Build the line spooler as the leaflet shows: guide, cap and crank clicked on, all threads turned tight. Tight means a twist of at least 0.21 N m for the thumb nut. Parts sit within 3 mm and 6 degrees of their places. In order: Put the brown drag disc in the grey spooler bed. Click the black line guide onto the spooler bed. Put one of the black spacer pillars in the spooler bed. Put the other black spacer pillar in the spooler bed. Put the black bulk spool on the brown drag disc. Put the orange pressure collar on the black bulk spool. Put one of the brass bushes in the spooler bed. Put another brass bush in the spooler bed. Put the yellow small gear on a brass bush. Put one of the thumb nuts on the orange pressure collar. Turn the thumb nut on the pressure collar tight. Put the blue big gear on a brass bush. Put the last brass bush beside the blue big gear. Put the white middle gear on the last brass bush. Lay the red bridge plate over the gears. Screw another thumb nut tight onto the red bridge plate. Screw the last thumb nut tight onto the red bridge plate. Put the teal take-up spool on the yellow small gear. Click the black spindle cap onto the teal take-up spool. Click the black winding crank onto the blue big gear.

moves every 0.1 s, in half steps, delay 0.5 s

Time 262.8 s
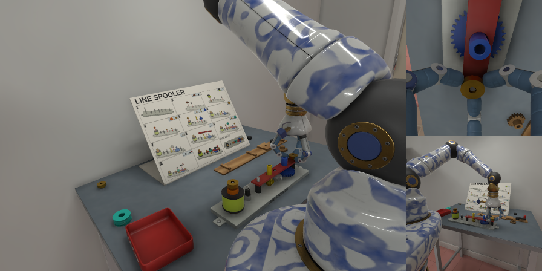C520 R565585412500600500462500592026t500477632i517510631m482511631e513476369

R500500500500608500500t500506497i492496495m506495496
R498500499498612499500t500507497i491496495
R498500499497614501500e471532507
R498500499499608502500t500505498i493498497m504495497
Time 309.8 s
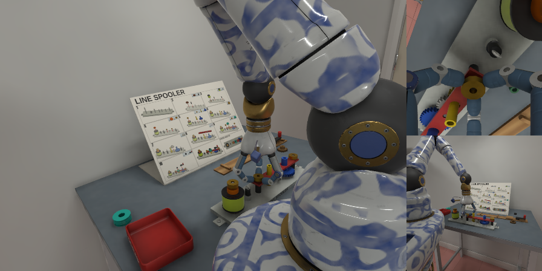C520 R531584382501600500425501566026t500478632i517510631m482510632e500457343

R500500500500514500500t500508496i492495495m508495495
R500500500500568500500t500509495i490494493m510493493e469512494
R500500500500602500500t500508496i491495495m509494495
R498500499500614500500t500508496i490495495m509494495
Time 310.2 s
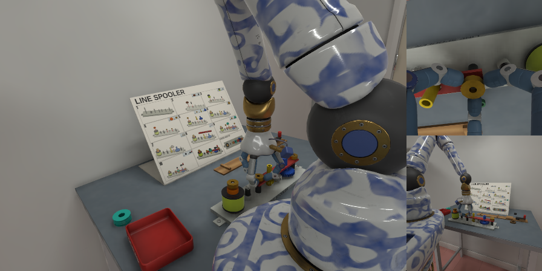C520 R531584382500600500401500489027t500478632i518510631m482511632e509452344

R498500499500612500500i491495495e454522492
R498500499500614500500t500507496i492496495m508494495
R498500499500588500500t500504498i496498498m504497498
R498500499500544500500t500500499i500499500m501500500
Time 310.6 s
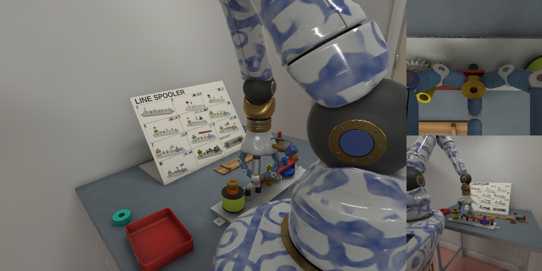C520 R531584382500600500400500491022t500480631i517509631m484510631e509453344

R498500499500488500500t500499500i501500500m500501500e501500498
R498500499500432500500t500498500i502501500m499501500
R500500500500398500500
R502498501500386500500m501500499e542478507
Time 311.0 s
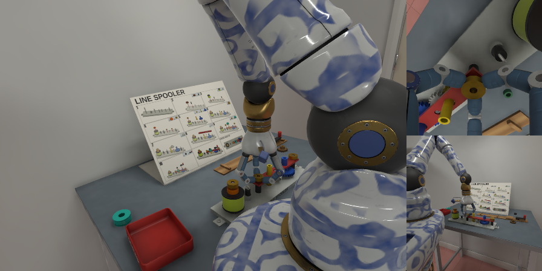C520 R531584382501600500426501568022t500480632i516509631m484510631e500457343

R500498500500384500500
R500500500500386500500
R502500501500412500500t500501500i501500501m499500501
R499500502500456500500t500505499i496498499m503498499
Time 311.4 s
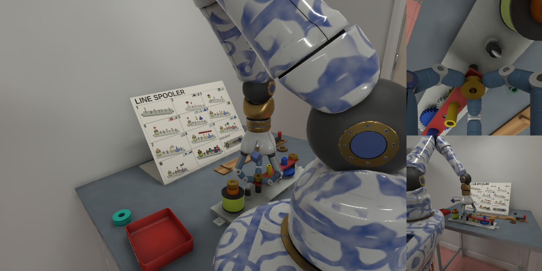C520 R531584382501600500425501567025t500478632i517510631m482511632e500457343

R498498499500514500500t500508497i492495496m508495496e489504496
R500500500500568500500t500507496i491495495m509495495
R500500500500602500500t500507496i491495495m508495495
R498500499500612500500t500507496e455520491
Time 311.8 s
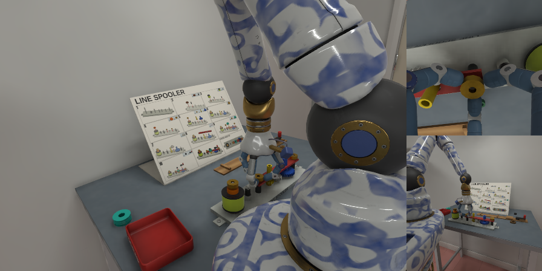C520 R531584382500600500401500489027t500477632i518510631m482511631e510452344

R498500499500614500500
R498500499500612500500i493496495m506495496
R498500499500588500500t500503498i496498498m503498498e464520494
R498500499500544500500t500500499i500500501m501500500
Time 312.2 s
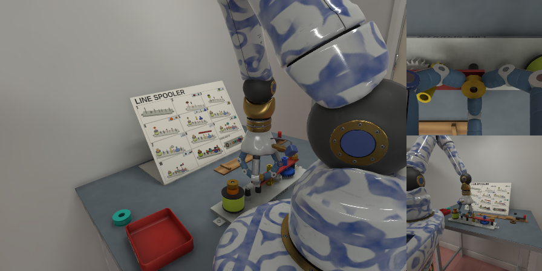C520 R531584382500600500400500492022t500480632i517509631m484510631e509453344

R498498499500488500500t500499500i501500500m500501500
R501498498500432500500t500499500i502501500m500501500
R501500498500398500500e536480506
R500500500500386500500
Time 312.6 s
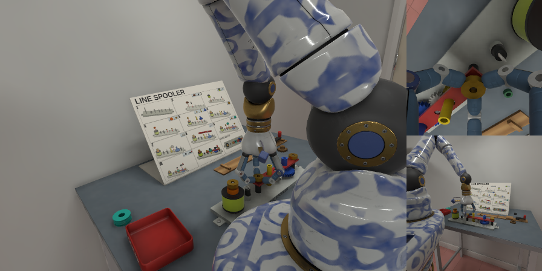C520 R531584383501600500427500568022t500480632i516509631m484509631e500457343

R498500499500384500500m501500499
R500498500500384500500
R502498501501410498500
R499500502501456498500e509496500
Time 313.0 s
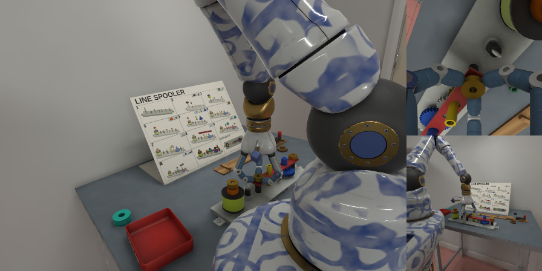C520 R531584382501600500425500566025t500478632i517510632m482510632e500457343

R500500500500488500500
hold
hold
Ri501501501m498500502
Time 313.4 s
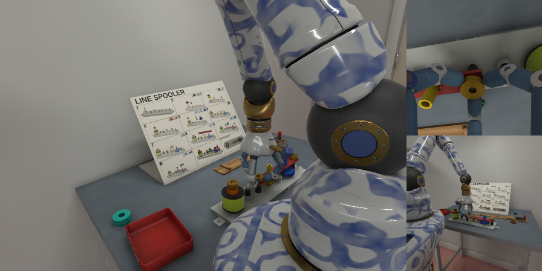C520 R531584382500600500401500489026t500478632i518510631m482511631e510452344

R500500500500510500500t500504499i496498499m503498500
R500500500500548500500t500507497i492496496m507495496
R498500499500588500500t500509495i489494493m510494493e464516494
R498500499500608500500t500507496
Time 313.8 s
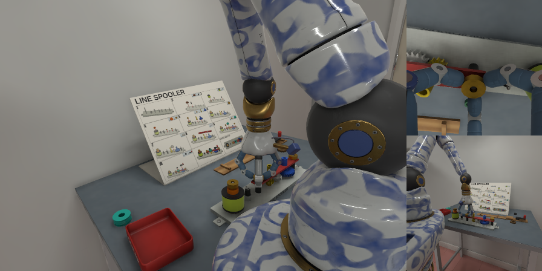C520 R531584382500600500405500469026t500478632i518510631m482511631e511452344

R498500499500612500500t500508496i490495494
R498500499500612500500i491495495m509495495e453524494
R498500499500604500500t500506498i493496497m507496497
R498500499500568500500t500502499i498499499m503499499
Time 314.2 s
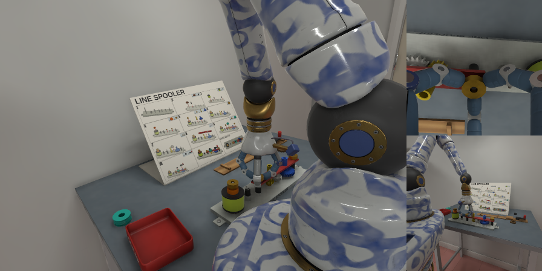C520 R531584382500600500401500483023t500480632i517510631m483510631e510452344

R498498499499520502500t500499500i501500500m500500499
R498500499500460500500t500498499i501500499m499500499e513492501
R498500499500412500500i501500499
R500500500500388500500e541478505
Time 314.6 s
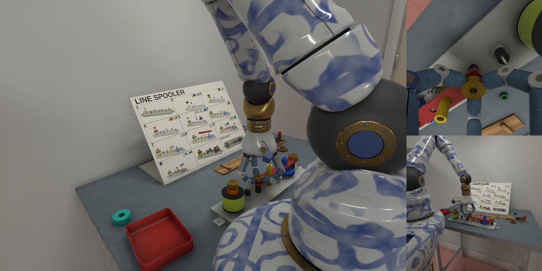C520 R532584382501600500420501559022t500481631i516509631m484509631e501457343

R502498501500384500500
R500498500500386500500t500501500m502501500
R500500500500394500500t500500502i499500502m501500502e537482507
R500500500500432500500t500502501i499500501m501500501
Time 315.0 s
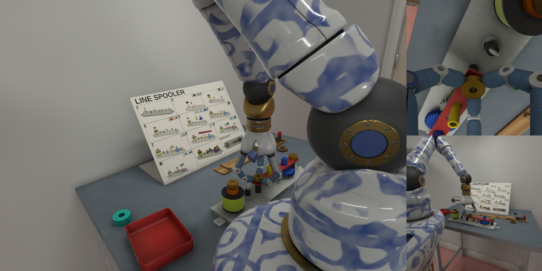C520 R531584382501600500432501573025t500479632i517510631m482510631e499458343

R500500500500484500500t500505498i495497497m505497497
R500500500500544500500t500508496i492495494m508495494
R500500500500588500500t500506497i494496496m506497496e464514494
R498500499500608500500t500506497i493496496m506496496
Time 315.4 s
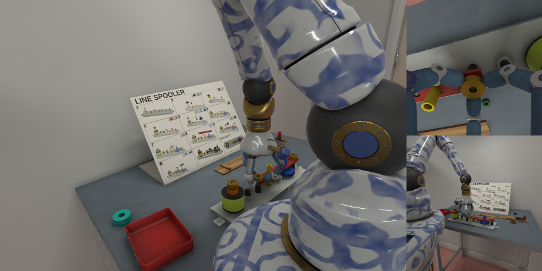C520 R531584382500600499400500500026t500478631i518510631m482510631e508453344

R498498499500614500500t500507497i492496496m507495496
R500500500500614500500t500508496i491496496m508495496e454524492
R498500499500606500500t500506497i493496497m506496497
R498498499500568500500t500501499i498498499m502498499
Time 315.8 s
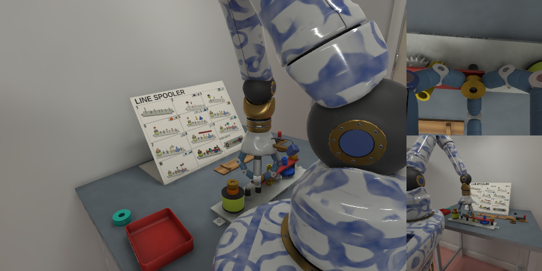C520 R531584382500600499401500483023t500480632i516509631m484510631e510452345

R500500500500518500500t500499500i501500500m500500499
R500500500500458500500t500498500i502500499m500501499e512492502
R498500499500412500500m500501499
R501500498500390500500
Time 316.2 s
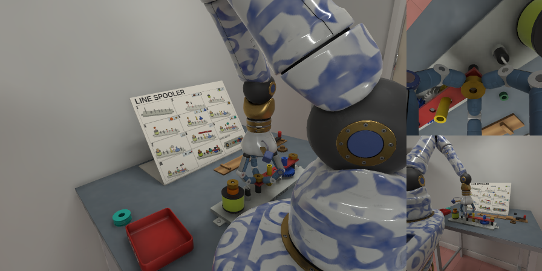C520 R531584382501600500419501559022t500480632i516509631m484510631e501457343

R500498500500386500500e543478506
R500498500500386500500
R500498500500394500500t500503500i499500502m498500501
R502500501500432500500t500504499i498499500m502498500
